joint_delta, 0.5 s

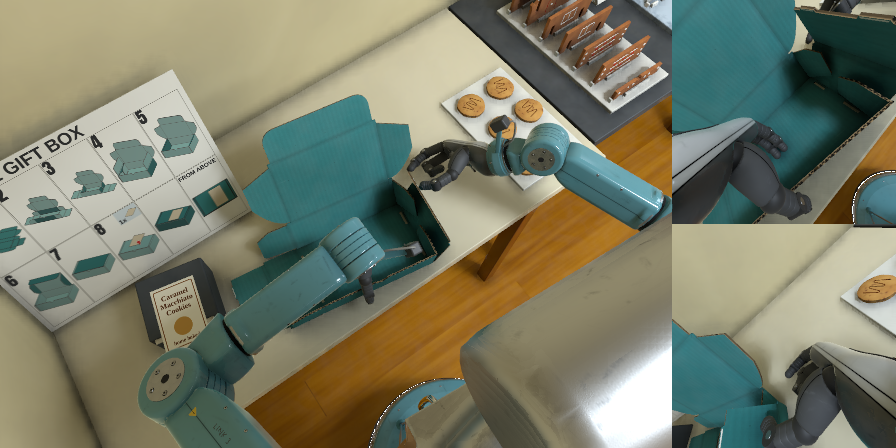R joints 19 37 -23 107 63 -48 82, 498 -124 64, 6 96 -26, 80 -20 -57, 41, tips 15 8 117, 15 85 118, 6 44 74. L joints 64 26 -78 115 47 -96 78, 387 59 31, -37 2 -93, -93 6 37, 67, tips 15 -6 125, 21 -88 125, 4 -87 125. Torso joints 294. Base. Camera 130 179 900, 39 -14 -91, -47 -88 -6

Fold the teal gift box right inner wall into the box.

R503431461523378495564499t500500500m500500499 L494495495477509508489510t501500500i503478497m500500499 T499 B500500500
